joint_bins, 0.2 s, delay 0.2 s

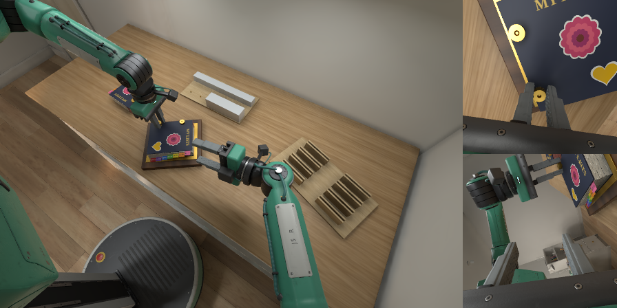R joints 48 48 -69 100 -31 60 5, 476 -73 170, -32 94 -9, -12 -14 -98, 60. L joints 80 44 -101 116 76 -76 4, 485 172 69, -1 -2 -100, -93 -36 2, 16. Torso joints 663. Base. Camera 344 -337 659, 33 36 -87, 70 -71 -3

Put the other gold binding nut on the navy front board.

128 128 128 128 128 128 128 138 132 128 123 128 129 132 85 31 128 128 128 128
